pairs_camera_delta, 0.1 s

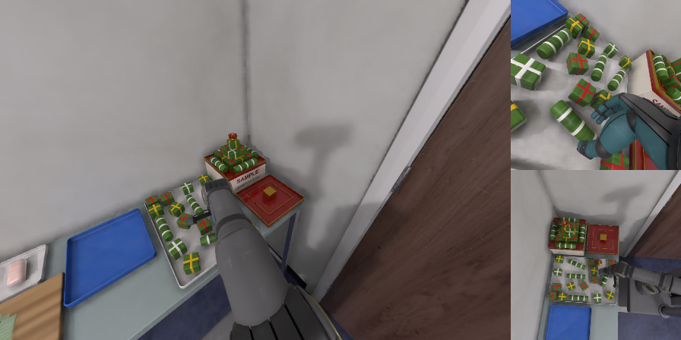R -123 196 574, 10 92 38, -35 -33 88, 40, tips 13 13 104, 18 65 105, 4 65 105. Base. Camera 559, 0 -80 -59

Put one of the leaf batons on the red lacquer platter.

position x=+0 y=+27 z=+19 grip=+1 thumb thumb_x=+0 thumb_y=+0 thumb_z=+0 middle middle_x=+0 middle_y=+0 middle_z=+0 | base forward=+0 left=+0 turn_left=+0.0
